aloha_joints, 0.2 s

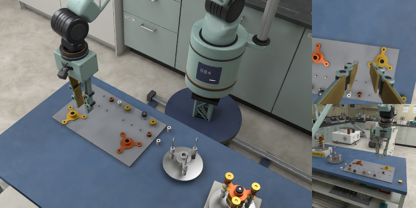R joints 25 37 88 1 55 -10, 784 -349 975, -1 2 -100, -26 -96 -2, 36. Torso joints 27. Base. Camera 1555 172 1939, -65 -21 -73, -34 94 4
[0.439, 0.642, 1.544, 0.017, 0.968, -0.182, 0.21, 0.027, 0.000, 0.000, 0.000]

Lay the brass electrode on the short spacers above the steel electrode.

[0.485, 0.683, 1.520, -0.004, 0.940, -0.190, 0.21, 0.027, 0.000, 0.000, 0.000]
